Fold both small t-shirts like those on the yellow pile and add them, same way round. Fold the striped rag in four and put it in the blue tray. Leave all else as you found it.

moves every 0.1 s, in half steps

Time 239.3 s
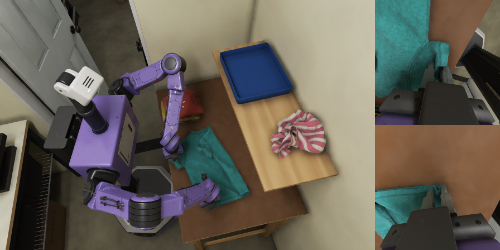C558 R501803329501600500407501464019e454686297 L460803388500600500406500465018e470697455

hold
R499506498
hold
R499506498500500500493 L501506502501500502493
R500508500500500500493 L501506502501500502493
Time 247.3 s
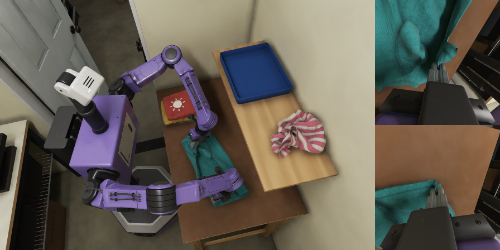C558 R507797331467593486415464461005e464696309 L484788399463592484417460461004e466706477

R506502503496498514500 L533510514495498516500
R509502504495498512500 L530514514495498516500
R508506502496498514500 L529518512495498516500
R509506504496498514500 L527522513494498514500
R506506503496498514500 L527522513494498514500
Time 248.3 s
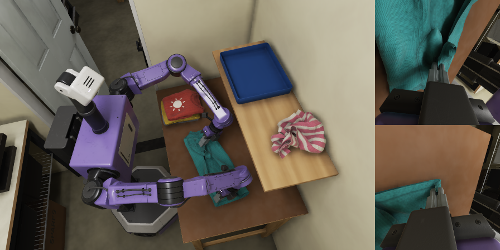C558 R510799333454586480423450461005e469707317 L494794404447582477427443462004e470717473

hold
hold
hold
R502496499500500500508 L500496500500500500511
R503494501500498500519 L503492501500500500524
R509490504 L511490503
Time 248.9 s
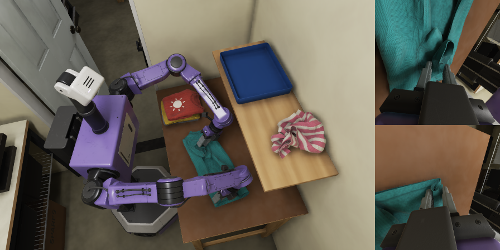C558 R510798333454586480423450461024e468707317 L494793404448582477427443462028e470717473

R515492508 L521492509
R526496511 L533496514
R533500514 L539500518
R536502517502500499500 L544502519499500498500
R539500518501500497500 L545502521500500496500
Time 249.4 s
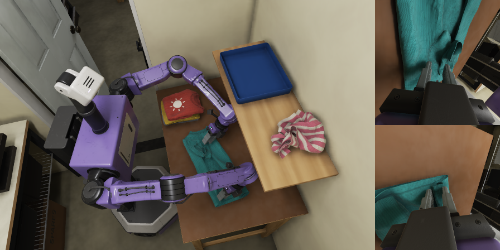C558 R516797336454587480423450460024e470713322 L502792407448582477427443463028e471717471

R539498518503500494500 L545500521502500492500
R539496518504500491500 L545498521505500488500
R535492515506500486500 L543494518506500486500
R532488513508498485500 L539488513508502482500
R524478510508496482500e496464480 L529480507508504477500e492480506
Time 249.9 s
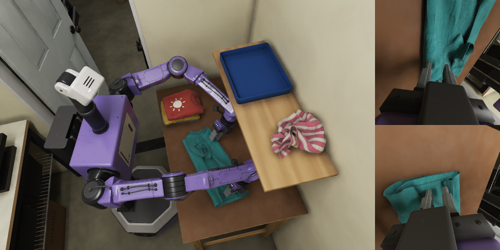C558 R525796339462591483419458458024e470717326 L512791411456588481421452461028e471716469

R515472508511494478506 L521470500510506472505e490472515
R512466505512494476500 L515466499509506470500e487466518
R509464504513494477500 L513464495509506470500
R505466493512492480500 L508468489508508473500
R500468482511488483506 L500472479507510476500
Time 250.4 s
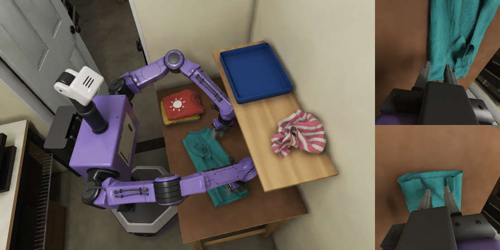C558 R527789340478597490416476451036e467704318 L515784410476596489411473463033e469709471

R494468472511486483500 L494474472507514478500
R490466469511484483500 L490474469508514480506
R489466467509484484500 L489474467508514480500
R490468469509484486504 L490476469508514480505
R493472474508486489500 L492480472505512484500
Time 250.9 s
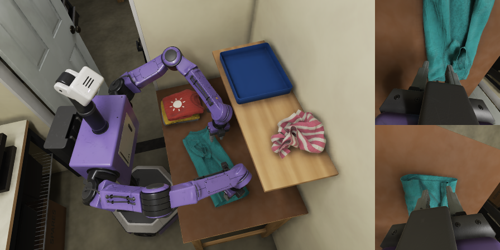C558 R525781333492600496421491439040e461691306 L513778403491600496404490472040e468702469

R494478480507490492500 L494484480504510486500
L496490488
R500496496501498497500
R500500500
hold
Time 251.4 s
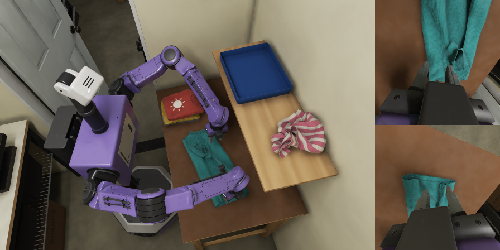C558 R524779331495600498423495436040e458689301 L512777401495600498403495475040e467699468

hold
R495500498500492500500 L503502501500506500500
R489502497500484500500 L504506500500514500500e505516502
R483504493502472499500 L510510502499524498500
R479506491502462499500 L513514502499532498500
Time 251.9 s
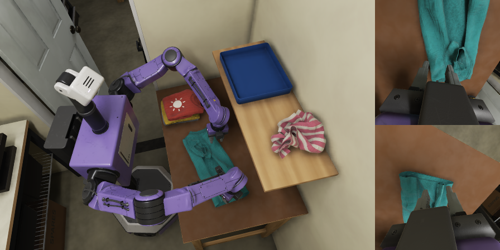C558 R522780330496600498431495428040e457688300 L513778401496600498401495485040e468702468

R475506491502458499500e486502465 L514514501499538498500
R473504492502456499500 L513516500501538497500
R472504490502456499500 L513514500501538497500
R474506489502456499500 L514514501499538498500
R475506491502456499500 L514514501499538498500
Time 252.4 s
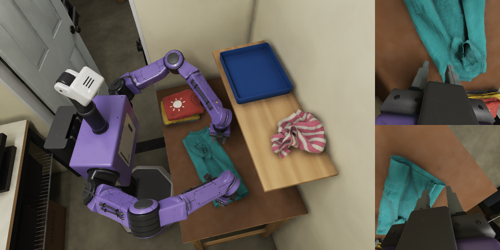C558 R516781328498600498459497409040e453688292 L517781401496600499401497515040e470706467

R475506491502456499500 L514516501499538498500
R475506491502456499500e485508467 L514516501501538497500e506524499
R474506489502458499505e486512465 L514514501501538497504
R475506491500458500500 L514514501499538498500
R473506492500456500500 L514514501499538498500
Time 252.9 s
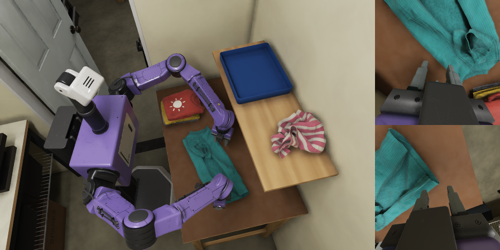C558 R511782326499600499489498401045e450690285 L520784402497600500409498540044e471711467

R473506492502456499500 L514516501498538496500
R473506492502456499500 L514516501498538496500
R474506489502458499500 L513514500499538498500
R475506491502458499500e484516470 L513512500501536497503
R477504492503464501500e485516472 L513512500501532497500
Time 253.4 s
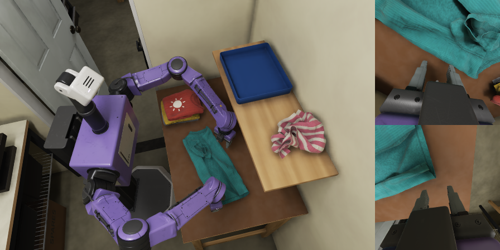C558 R505784324500600500526500403045e446692278 L523788402499600500426499568047e472715466

R484504495501472502500e489514479 L509510500499524498500
R489502497500484500500 L504506500499514498500
hold
L501500502
hold
hold
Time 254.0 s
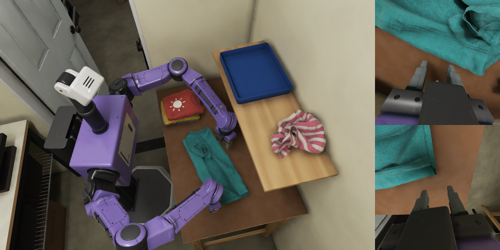C558 R503784323500600500535500406045e444693275 L524789402500600500432500574047e472716466

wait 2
R501500502
R502500504 L499500498 B500500498
R503500505 L500500496 B500500495
R503500505500498500500 L502500490500502500500 B500500492
R503500505 L502500487 B500500490
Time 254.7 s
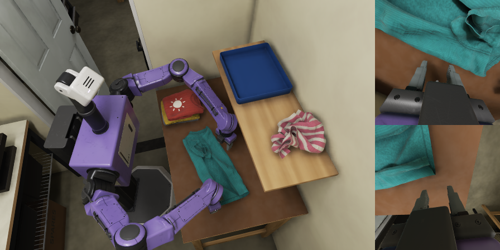C558 R503784322500600500534500406045e443693275 L525789399500600500434500575047e473716464

R505500509500496500500 L501500486500504500500 B500500488
R508498514 L500500487 B500500486
R510498519500496500500 L499500489 B500500484
R512500523500496500500 L500500491500502500500e504508491 B500500483
R512500527500494500500 L502500490 B500500481
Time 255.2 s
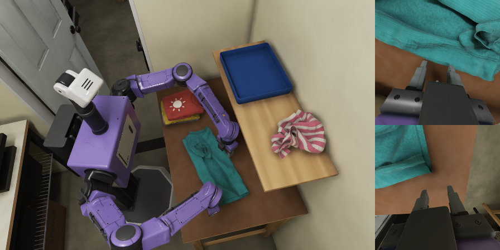C558 R501784320500600500532500405045e440693275 L525789389500600500439500580047e478717457

R513500529500492500500 L502500490500502500500 B500500479
R517500532500492500500 L499500489500502500500 B500500478
R518500534500492500500 L497498490 B500500477
R520500537500490500500 L498498492500502500500 B500500476
R522498541500490500500e526510523 L500500496 B500500475
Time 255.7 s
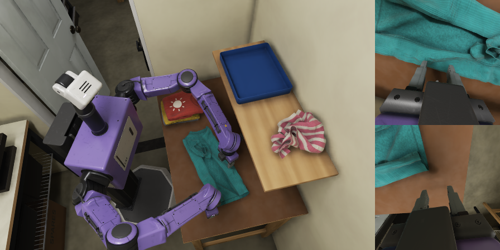C558 R500784317500600500531500405045e437693276 L525789375500600500447500585047e484717448

R523500542500490500500e527510524 L500500496 B500500475
R524500544502490499500 B500500475
R524500544502490499500 B500500475
R524500544500490500500 B500500475
R524498544500490500500 L500500500 B500500475
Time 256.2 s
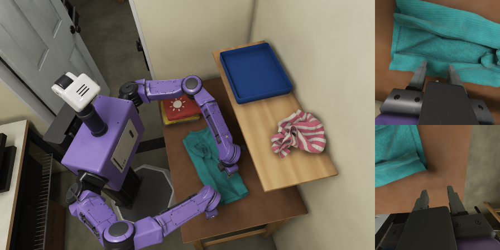C558 R500784317499600500530500405045e434695278 L524789362500600500455500589047e489717438

R524500544500488500500 B500500476
R524500544500488500500 L501500502 B500500477
R523500542500490500500 L500500504 B500500479
R523500542499490498500e524512524 L501500506 B500500480
R522500541501490497500 L502500508500498500500 B500500482
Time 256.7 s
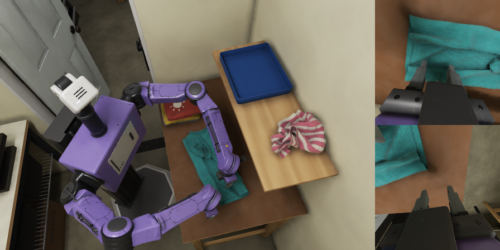C558 R500784317499600500531500405045e432696281 L522789352500600500462500593047e493717430

R520500537502490499500 L502500508 B500500483
R520500533500492500500 L503500510 B500500486
R516498530500494500500 L503498510500498500500 B500500488
R515498528500494500500 L502498512 B500500490
R511500526500494500500 L501500511500498500500 B500500492
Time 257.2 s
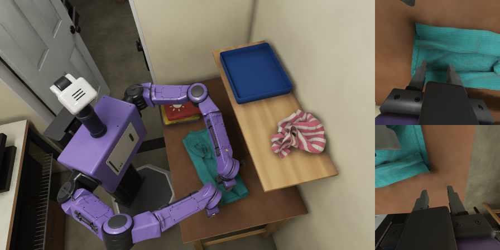C558 R501784319499600500532500405045e432698283 L521789348500600500465500594047e495717426

R511500521 L501500511500498500500 B500500494
R508500516500496500500 L504500512
R507500512 L504500512500496500500
R506500511500496500500 L504500512
R505500509 L500500509
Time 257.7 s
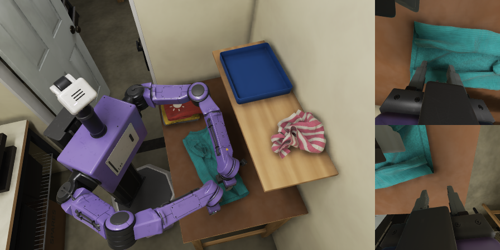C558 R502784321499600500534500406045e433699286 L521789349500600500464500593047e496716427

L501498506
R501500502
L501500502
hold
hold
R502504508 L512500498
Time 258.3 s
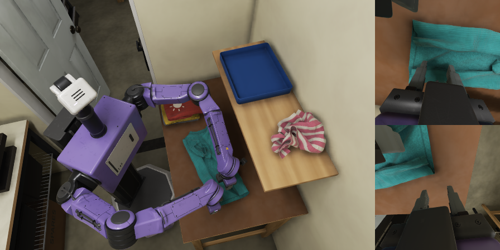C558 R503784322499600500534500406045e433699286 L521789350500600500464500593047e496716428

R507508517 L526504498
R511516528500498500500 L546508496
R515522537 L559512496
R515526542 L569512493
R516526543 L567514494
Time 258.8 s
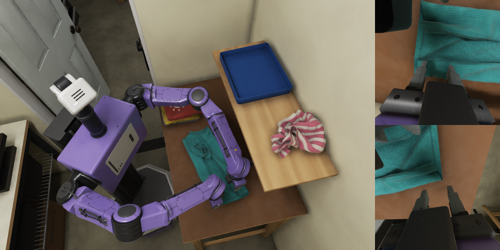C558 R505789329499600500535500406045e437702291 L533791349499600500464500593047e496719423

R516532543501498497500 L557520492
R517538541 L544528493
R515538533 L529530491
R512534523500500500500e515530519 L519526492
R507520512 L509516495
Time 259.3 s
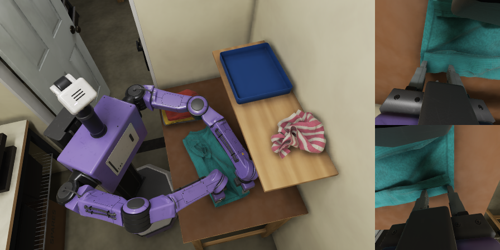C558 R509796337500600500536500407045e441707298 L541797347499600500464500593047e494724415

hold
hold
hold
hold
hold
hold
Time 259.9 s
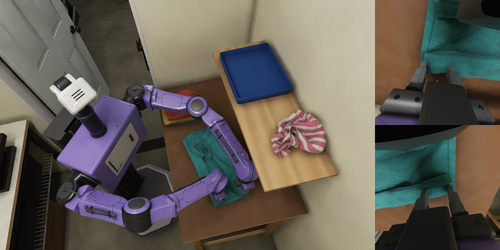C558 R509797337500600500536500407045e442709299 L541797347500600500464500593047e494725414

R498506496 L496506497e500510500
R496512493 L495512496
R494518489 L492518493500502500500
R494518489 L494516492499502498497
hold
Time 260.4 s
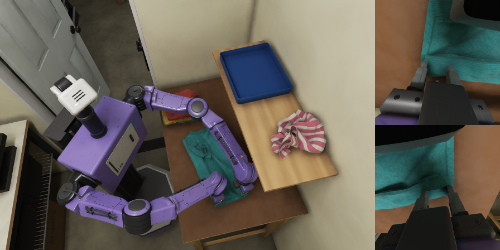C558 R508800335500600500536500407045e442710298 L540800346500600500465500594044e494727414

R498506496
hold
R500500500
hold
L500502500500500500503
hold
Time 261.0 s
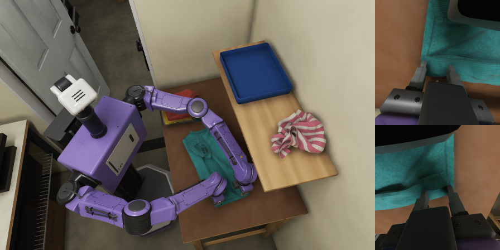C558 R508800335500600500536500407045e442710297 L540800346501600500465501594047e494727414

L500500500500500500497
hold
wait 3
R500502500 L500504500
R500504500 L500506500500500500503
R500506500 L500510500
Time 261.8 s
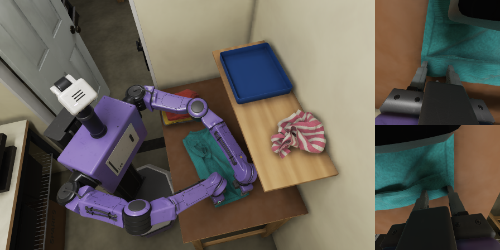C558 R508800335500600500536500407045e442710297 L540801346501600500465501594044e494727414

L500510500
R500504500 L500510500500500500497
L500508500
R500504500 L500510500
R500504500
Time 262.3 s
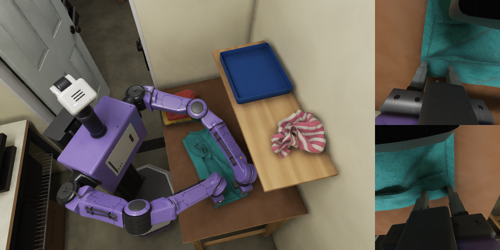C558 R508801335500600500536500407045e442711297 L540802346501600500465500594044e494728413

R500506500 L500508500
R500506500500500500496 L500508500500500500497
hold
R502504499
R502504499
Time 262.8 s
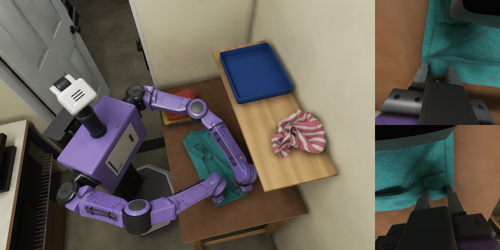C558 R508802335500600500536500407041e442711297 L540802346501600500465500594041e494728413

R502506499500500500496 L499508498500500500495
hold
R502506499
R502508499
R502508499500500500495 L500508500499500503495
hold
